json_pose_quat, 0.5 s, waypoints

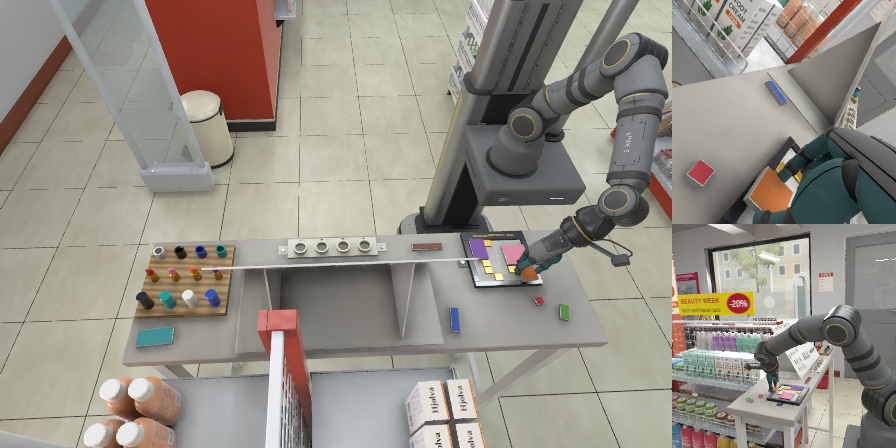R 480 -120 902, 0 0 -100, 12 -99 0, 19, tips 13 17 104, 12 61 105, 5 36 57. Base. Camera 879 -552 1631, -59 2 -81, 3 100 1
{"arm": {"position": [0.480, -0.120, 0.902], "rotation": [0.002, 0.998, 0.060, 0.002], "gripper": 0.019, "thumb": [0.013, 0.017, 0.104], "index": [0.012, 0.061, 0.105], "middle": [0.005, 0.036, 0.057]}, "base": [0.000, 0.000, 0.000]}

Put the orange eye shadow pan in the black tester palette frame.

{"arm": {"position": [0.466, -0.113, 0.894], "rotation": [0.001, 1.000, 0.010, -0.001], "gripper": 0.005, "thumb": [0.013, 0.022, 0.104], "index": [0.013, 0.056, 0.104]}}
